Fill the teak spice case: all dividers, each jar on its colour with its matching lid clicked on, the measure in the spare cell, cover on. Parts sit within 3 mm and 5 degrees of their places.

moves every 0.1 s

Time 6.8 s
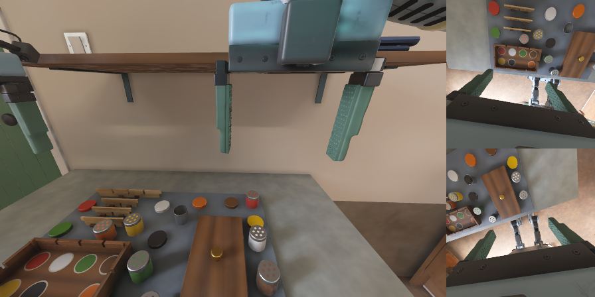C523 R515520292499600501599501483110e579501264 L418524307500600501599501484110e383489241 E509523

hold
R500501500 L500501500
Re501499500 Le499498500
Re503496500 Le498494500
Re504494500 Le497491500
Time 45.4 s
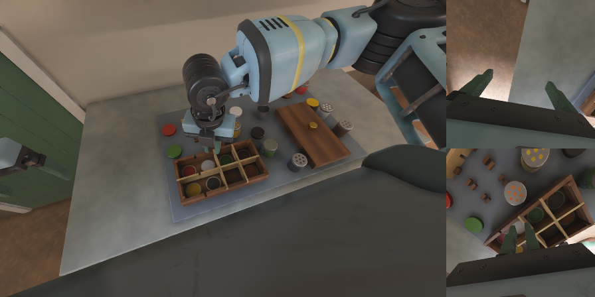C558 R492598308499600500599501486018e567528321 L396588281500600500595500532110e379493217 E481558

R482500539500529500500
R482501540500529500500
R481500540500529500500
R482500539501529500500
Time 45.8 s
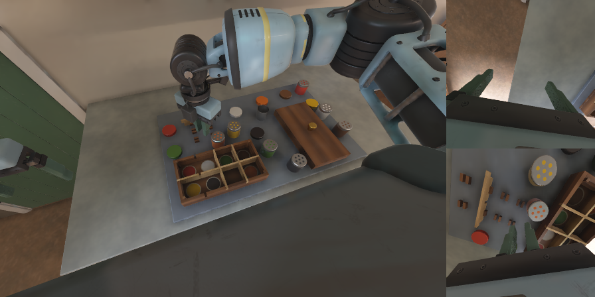C558 R484599326500600499583500444018e559531321 L396589281500600500595500532110e378493217 E481558

R482500539501529500500
R482500538500529500500
R484502534500529500500
R488503527501527500500
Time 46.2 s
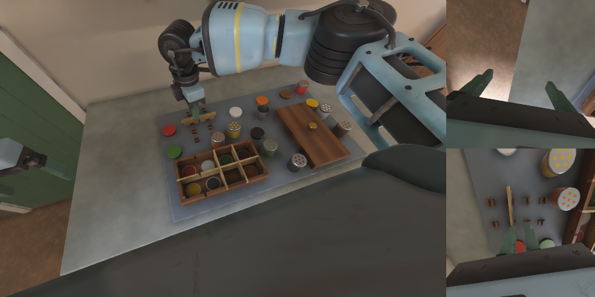C558 R476599343500600499550499413018e548533320 L396589281500600500595500532110e378493217 E481558

R493503515501516500500
R498501504501505500500
R500500500
hold
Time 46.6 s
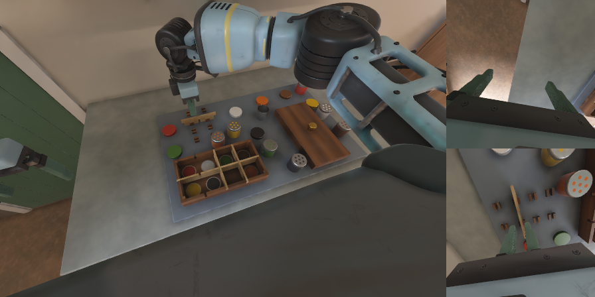C558 R474599348500600500531500405018e545534319 L396589281500600500595500532110e378493217 E481558

R500502500
R500514500500499500500
R500526499
R499526499
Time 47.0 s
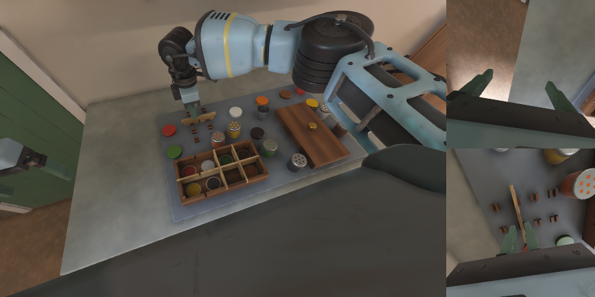C558 R474605348500600500532500405018e545537319 L396589281500600500595500532110e378493217 E481558

R500518500
R500509500
hold
hold
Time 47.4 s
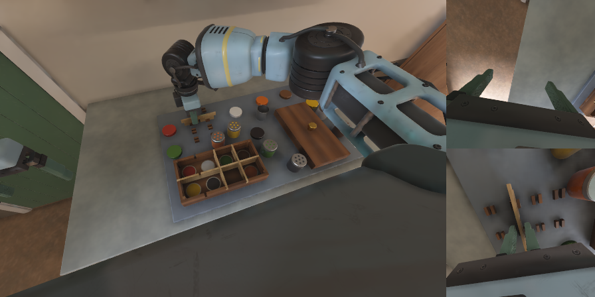C558 R474610348500600500532500405018e544540319 L396589281500600500595500532110e378493217 E481558

R500500500500500500482
hold
hold
hold
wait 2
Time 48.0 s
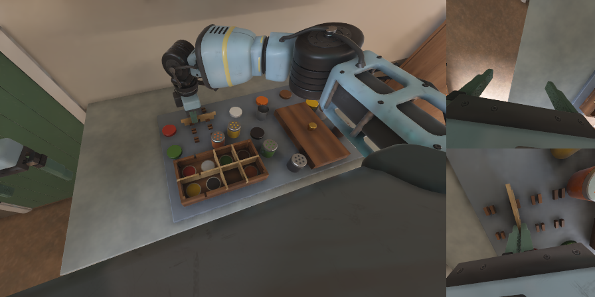C558 R474610348500600500532500405004e544540319 L396589281500600500595500532110e378493217 E481558

R500492500e498492501
R500484499500498500500
R501475494500487500500
R503470487500476500500
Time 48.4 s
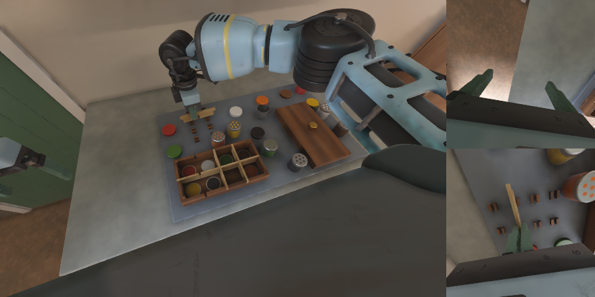C558 R474603347500600500540500408004e545535319 L396588281500600500595500532110e379493217 E481558

R505474474500472500500
R507483462500471500500
R509491457500471500500
R509497455499471499500
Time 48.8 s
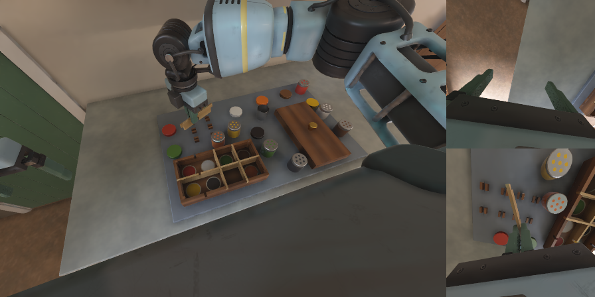C558 R476595334499600501572501430004e553529321 L396588281500600500595500532110e378493217 E481558

R509500454499471499500
R509500454499471500500e507494500
R509500455499471500500 Le499501500
R509501455500471500500
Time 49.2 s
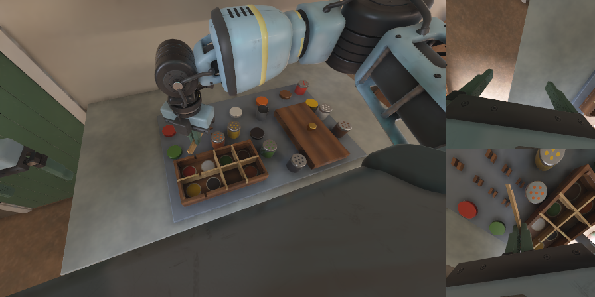C558 R481595312500600500597501474004e557528321 L396589281500600500595500532110e378494217 E481558

R509502455500472499500
R508499456500472500500
R507504462499471500500e494498499
R505507471499473499500
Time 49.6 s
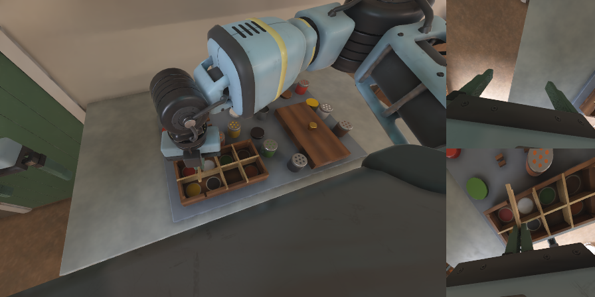C558 R485596293499600501598500518004e556527321 L396588281500600500595500532110e378494217 E481558

R503505484499484499500
R501502495500495500500
hold
hold
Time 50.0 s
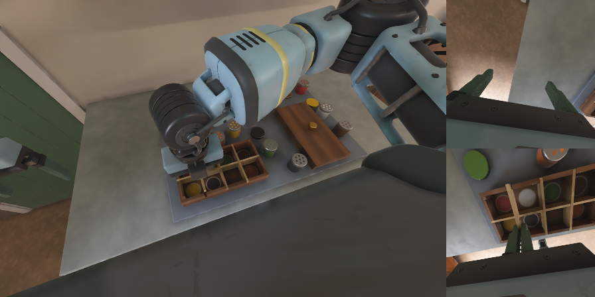C558 R486597288500600500595500532004e554527320 L396588281500600500595500532110e378494217 E481558

R500500500496500499500
R500500501490500498500
R501502501489500498500
R501505501
